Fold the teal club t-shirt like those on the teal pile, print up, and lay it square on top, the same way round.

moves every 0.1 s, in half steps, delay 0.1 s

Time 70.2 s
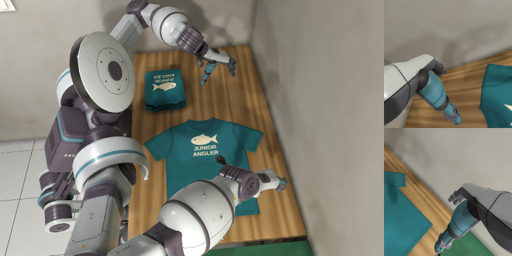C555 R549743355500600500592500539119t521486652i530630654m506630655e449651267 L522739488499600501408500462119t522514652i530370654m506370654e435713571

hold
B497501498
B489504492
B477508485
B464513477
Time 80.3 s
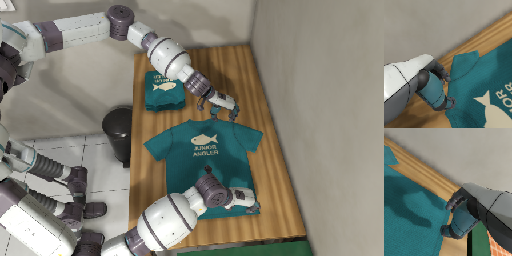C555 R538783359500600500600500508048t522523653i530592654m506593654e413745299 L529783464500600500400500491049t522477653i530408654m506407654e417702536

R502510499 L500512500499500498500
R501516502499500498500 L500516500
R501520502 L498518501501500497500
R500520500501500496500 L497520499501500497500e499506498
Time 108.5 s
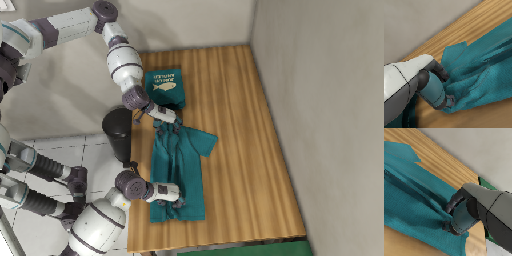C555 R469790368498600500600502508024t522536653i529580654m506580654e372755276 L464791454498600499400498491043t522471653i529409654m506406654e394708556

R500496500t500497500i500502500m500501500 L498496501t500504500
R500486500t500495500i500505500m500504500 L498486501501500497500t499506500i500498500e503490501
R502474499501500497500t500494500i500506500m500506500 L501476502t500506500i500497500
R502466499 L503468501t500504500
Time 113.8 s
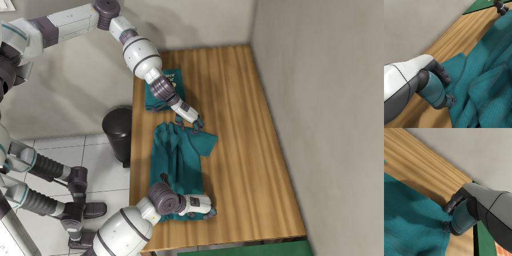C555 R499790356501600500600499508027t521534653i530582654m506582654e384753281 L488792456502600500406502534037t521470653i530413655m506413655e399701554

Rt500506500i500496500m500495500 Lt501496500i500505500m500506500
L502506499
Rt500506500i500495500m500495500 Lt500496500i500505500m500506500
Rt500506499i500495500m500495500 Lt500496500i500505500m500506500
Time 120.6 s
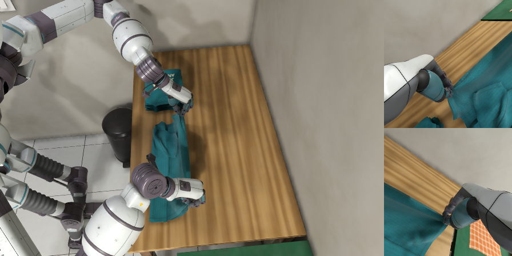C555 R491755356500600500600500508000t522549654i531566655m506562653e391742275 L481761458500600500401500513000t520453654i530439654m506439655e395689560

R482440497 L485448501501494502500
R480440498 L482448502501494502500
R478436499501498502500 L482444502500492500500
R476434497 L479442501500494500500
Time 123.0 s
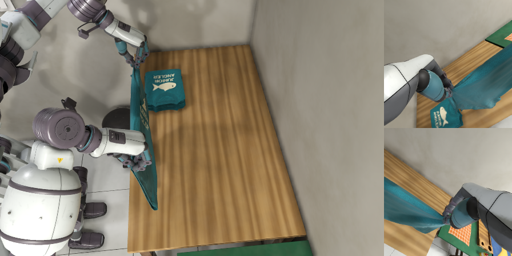C555 R454681352500600500599500516000t522549654i531566655m506562653e398686254 L444685456500600500400500500000t520453654i530440654m506438655e386655565

R480472498 L480472498
R489484497 L487486498
hold
R500500500
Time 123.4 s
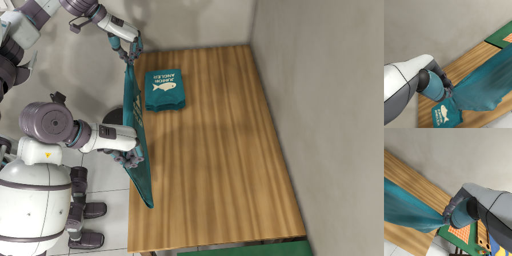C555 R451677352500600500599500516000t522549654i531566655m506562653e398684254 L441682456500600500400500500000t520453654i530440654m506438655e385653565

hold
hold
hold
hold
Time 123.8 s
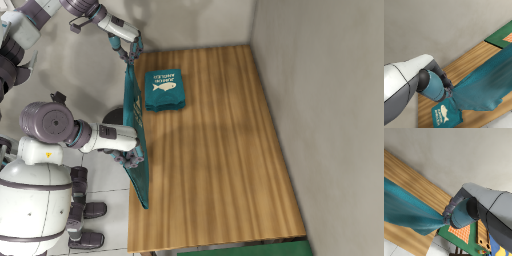C555 R451677352500600500599501516000t522549654i531566655m506562653e398684254 L441682456500600500400500500000t520453654i530440654m506438655e385653565

hold
hold
hold
hold
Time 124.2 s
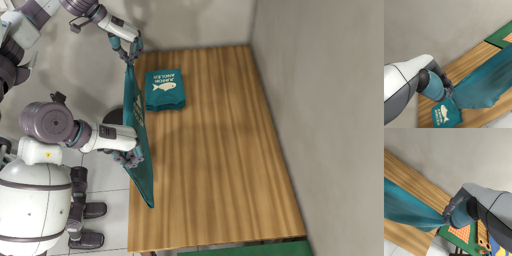C555 R451677352500600500599501516000t522549654i531566655m506562653e398684254 L441682456500600500400500500000t520453654i530440654m506438655e385653565

hold
hold
hold
hold
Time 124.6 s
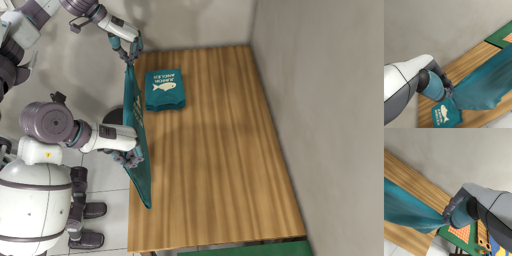C555 R451677352500600500599501516000t522549654i531566655m506562653e398684254 L441682456500600500400500500000t520453654i530440654m506438655e385653565

hold
hold
hold
hold
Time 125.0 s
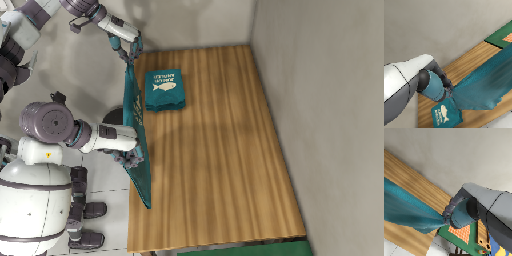C555 R451677352500600500599501516000t522549654i531566655m506562653e398684254 L441682456500600500400500500000t520453654i530440654m506438655e385653565

hold
hold
R502502499 L500502500
R502512499 L504512501
R504524501 L507526502
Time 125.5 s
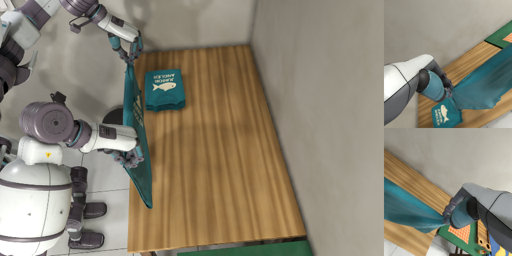C555 R451677352500600500599500516000t522549654i531566655m506562653e398684254 L441682456500600500400500500000t520453654i530440654m506438655e385653565

R508532499 L509536501
R511534501 L513540502
R515534501 L520538502
R518536503 L524536503
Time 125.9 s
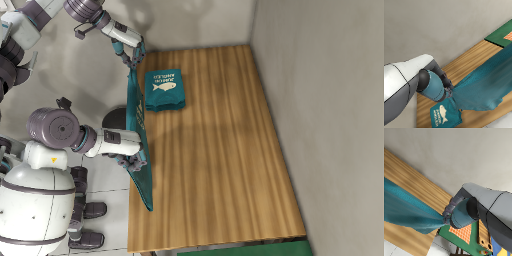C555 R452683352499600500599501516000t522549654i531566655m506562653e396686253 L443688456500600500400500500000t520453654i530439654m506438655e386656565

R526534502 L530534503
R532534502 L537534504499498498500
R540532501 L544534504501498496500e506514500
R546534504502502499500 L550534504501498496500e508514499
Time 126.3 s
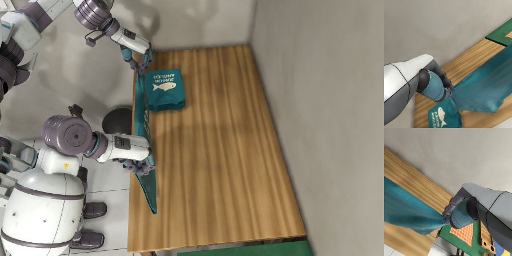C555 R457690353499600499599501517000t522549654i531566655m506562653e395689253 L449696456500600500400500500000t520453654i530439654m506438655e387660565

R547534503 L552534506501498496500e510520499
R550534504499502498500 L551536506500498494500e509522497
R550538504 L548540505500498494500e509522497
R550540504499502498500 L548542505500498494500e511520494
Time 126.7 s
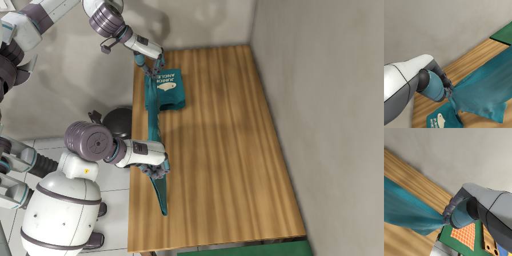C555 R467697353499600500599501515000t522549654i531566655m506562653e398693255 L460703457503600500400503498000t520453654i530440654m506438655e390664564

R549542503 L550542504499498492500
R549546501499502498500 L548546505499498492500
R549546503 L548544505501498491500
R550546504501502497500 L548546505501500491500
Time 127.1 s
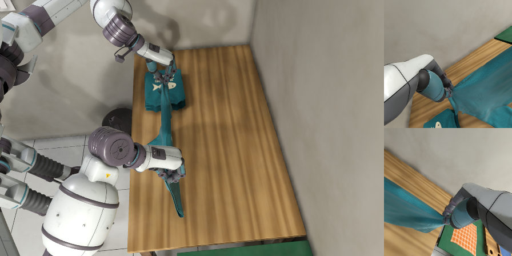C555 R478705354500600500599501514000t522549654i531566655m506562653e400698258 L470712458507600500400507497000t520453654i530440654m506438655e392669563

R550548504501502497500 L550546504501500489500
R550548504 L550546504501498489500
R552548504499502496500e511518513 L550546504499498490500e510522492
R551548502 L548546505499498490500e511522490
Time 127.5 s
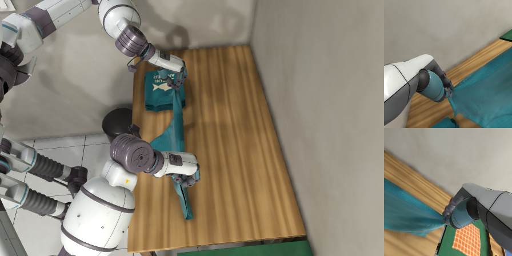C555 R488715355500600500599500513000t522549654i531566655m506562653e403703262 L480721459513599501401513496000t520453654i530440654m506438655e395675561

R552548504501502496500 L548546505501498489500e510524492
R550548504 L548546505501498489500e510528492
R551548502501502496500 L548544505501498489500e511528490
R550548504 L548544505501498489500e511528490
